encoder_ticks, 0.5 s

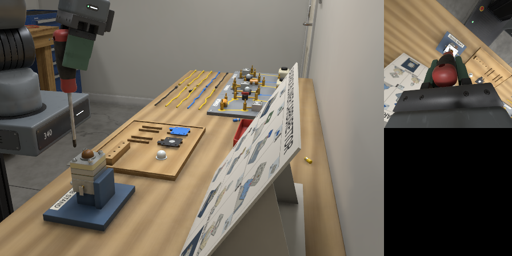R joints 32 15 94 -17 76 110, 397 -276 1106, -22 -20 -96, -68 73 0, 32. Torso joints 504. Base. Camera 707 -832 1221, -18 92 -36, 98 20 1
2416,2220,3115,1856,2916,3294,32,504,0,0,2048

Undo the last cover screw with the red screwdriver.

2472,2323,2994,1961,3050,3809,0,504,0,0,2048
